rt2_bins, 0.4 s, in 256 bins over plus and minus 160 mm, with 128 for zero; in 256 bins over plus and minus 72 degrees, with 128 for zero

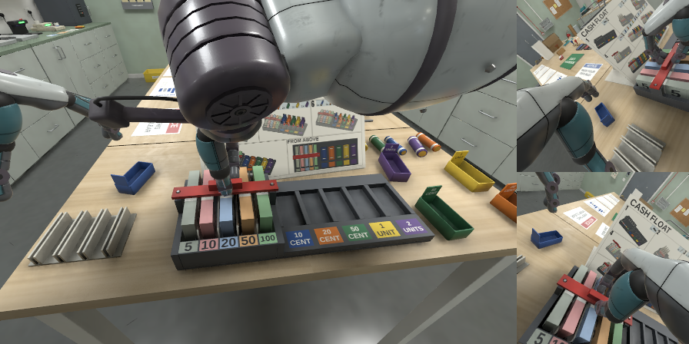R 575 11 111, 3 -1 -100, 100 0 3, 15, tips 21 40 153, 30 75 154, 5 75 154. L 602 262 153, 0 0 -100, -87 50 0, 119, tips 21 30 142, 30 -146 143, 6 -147 144. Base. Head -7 39. Camera 267 -10 369, 78 -9 -62, -12 -99 0

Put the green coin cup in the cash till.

0 127 110 143 128 128 128 203 128 127 128 128 129 128 128 129 128 128 128 128 128 128 128 0 128 128 128 128 128 128 128 128 128 128 128 128 128 128
